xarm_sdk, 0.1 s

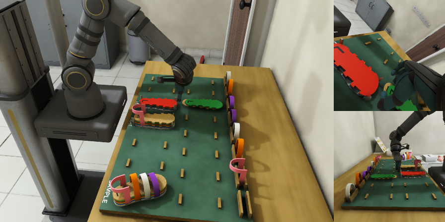R 413 71 61, -1 -2 -100, 1 100 -2, 31, tips 12 9 91, 13 69 92, 5 37 62. Base. Camera 448 -790 650, -8 79 -61, 99 10 1
arm.set_servo_cartesian([413.3, 71.5, 60.7, -179.1, -0.7, 179.3])
arm.set_gripper_position(326)
arm.move_thumb(12.4, 9.3, 91.0)
arm.move_index(12.7, 68.8, 91.7)
arm.move_middle(5.2, 36.8, 62.0)
base.move(0.0, 0.0, 0.0)

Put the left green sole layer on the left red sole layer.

arm.set_servo_cartesian([478.2, 81.0, 58.9, -179.6, -0.3, 179.8])
arm.set_gripper_position(330)
arm.move_thumb(11.8, 9.0, 90.9)
arm.move_index(12.6, 69.0, 91.7)
arm.move_middle(5.2, 36.8, 62.1)
base.move(-0.1, -0.1, 0.0)
